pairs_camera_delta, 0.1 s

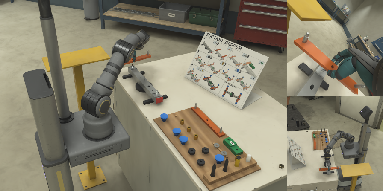R -67 -220 1836, -2 80 60, -43 -54 72, 25, tips 12 20 104, 20 58 105, 5 58 104. Base. Camera 1885, 1 -82 -57

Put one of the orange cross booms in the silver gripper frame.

position x=-1 y=+10 z=+6 rotation rx=-1.6 ry=+0.0 rz=-0.8 grip=-15 thumb thumb_x=+3 thumb_y=+15 thumb_z=-4 index index_x=-1 index_y=-7 index_z=-1 middle middle_x=-1 middle_y=-8 middle_z=-3 | base forward=+0 left=+0 turn_left=+0.0
